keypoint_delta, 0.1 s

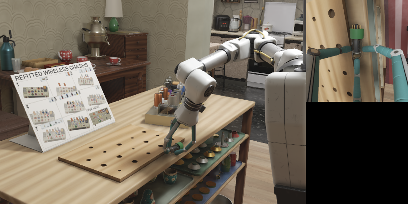R 83 528 1215, -28 91 30, 25 37 -90, 30, tips 0 -22 198, 18 11 198, -18 10 198. Base. Camera 548, 1 28 96, 100 -3 0

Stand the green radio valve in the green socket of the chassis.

R501482499503505487495494514t500504499i495497498m504497499
